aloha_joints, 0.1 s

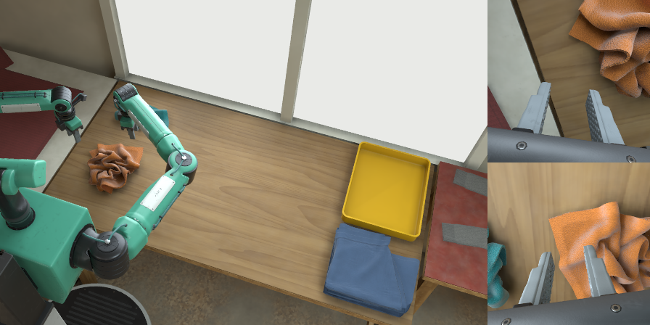R joints 82 10 -79 71 -101 97 -42, 673 2 143, -1 -1 -100, -98 -20 1, 33. L joints 94 45 -96 106 92 -87 37, 568 207 153, -1 1 -100, -40 -92 0, 39. Torso joints 609. Base. Camera -461 -802 1780, 57 17 -81, 33 -94 3
[1.641, 0.783, -1.675, 1.851, 1.601, -1.512, 0.650, 0.36, 1.430, 0.181, -1.377, 1.235, -1.755, 1.692, -0.737, 0.30, 0.609, 0.000, 0.000, 0.000]

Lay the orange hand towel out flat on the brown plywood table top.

[1.618, 0.741, -1.701, 1.797, 1.584, -1.466, 0.493, 0.34, 1.407, 0.178, -1.389, 1.222, -1.772, 1.660, -0.753, 0.31, 0.609, 0.000, 0.000, 0.000]
